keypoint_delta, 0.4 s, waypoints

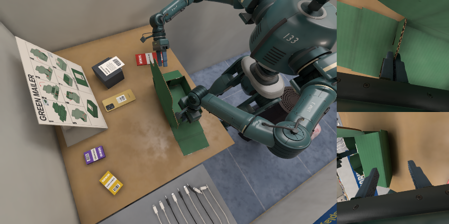R 18 685 588, 16 69 -70, -38 70 60, 60. L 126 718 288, -11 99 -6, -46 0 89, 2. Base. Camera 766, 7 91 41, 100 -7 0

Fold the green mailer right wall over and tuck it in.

R500511502504491498504495492 L500501500497500504501500496
